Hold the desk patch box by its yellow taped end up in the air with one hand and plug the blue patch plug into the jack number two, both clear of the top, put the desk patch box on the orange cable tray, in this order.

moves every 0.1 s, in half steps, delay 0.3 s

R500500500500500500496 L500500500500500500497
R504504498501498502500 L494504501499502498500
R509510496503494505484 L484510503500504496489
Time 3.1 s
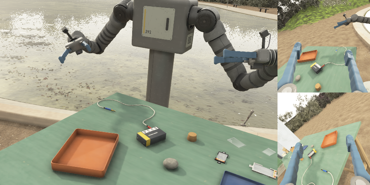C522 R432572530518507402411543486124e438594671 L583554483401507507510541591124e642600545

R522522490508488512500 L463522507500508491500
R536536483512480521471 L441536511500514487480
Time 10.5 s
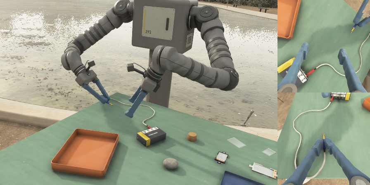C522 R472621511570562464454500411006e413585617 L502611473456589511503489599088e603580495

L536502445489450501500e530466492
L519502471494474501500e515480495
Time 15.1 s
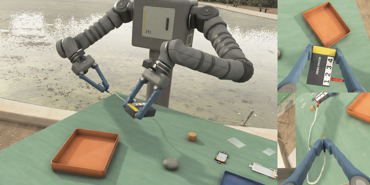C522 R472601498572559463437533430006e413581603 L501600445448580470440490579059e612569491

R514452424539534475500 L444460498495500531500
R523478438523522484500 L464476500496500520500
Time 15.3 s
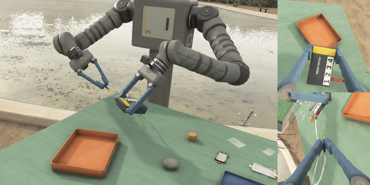C522 R473592487573557461432555452006e415579594 L492593445435569469443482580059e609573492

R527498451514512491500 L479486499
R528512462e531508467 L491494500500500504500
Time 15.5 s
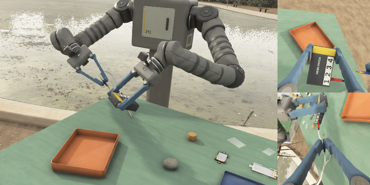C522 R474586480573556460432567470006e418576586 L485589445427561468445477581059e606577494

R525514470
R521512479
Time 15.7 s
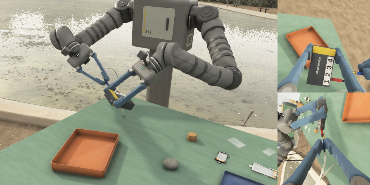C522 R476584474573555460434573479006e420575581 L482587445424557468447475581059e604580496

R513510485498502501500
R509504491
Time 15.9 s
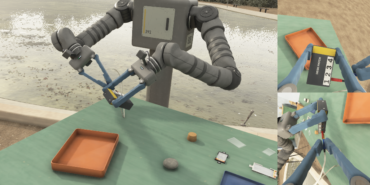C522 R478585471573555460435573481006e423575577 L481587445423556468447474581059e603580496

hold
hold
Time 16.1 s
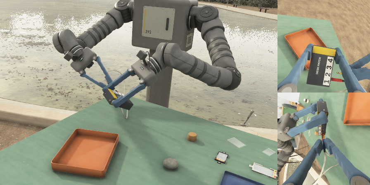C522 R480587469573555460435573481006e425575575 L481587445423555468447474581059e603581496

hold
R501500497
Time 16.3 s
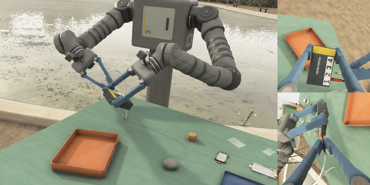C522 R481587469573555459435573481006e426576575 L481587445423556468447474581059e603581496

R504502494499498498500
R506502490498496496500
R507504488
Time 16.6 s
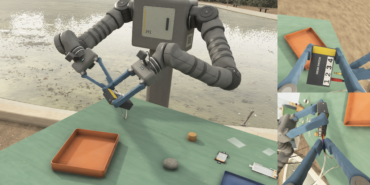C522 R481587468573555459434573481006e426576575 L481587445423556468447474581059e603581496

R507502488
R508502489
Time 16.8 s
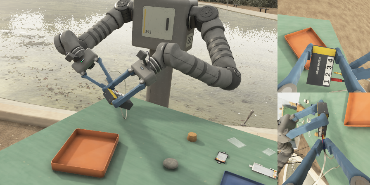C522 R481587468573554459435573480006e426576574 L481587445423556468447474581059e603581496

R506502490
hold
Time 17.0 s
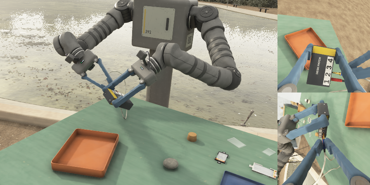C522 R482587467575553460436574479006e427576573 L481587445423556468447474581059e603581496

R503502496
hold
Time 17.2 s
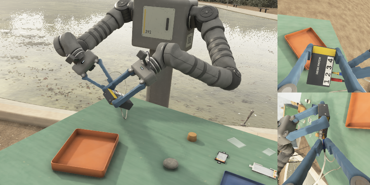C522 R482588466575553460436574479006e428575572 L481587445423556468447474581059e603581496

hold
hold
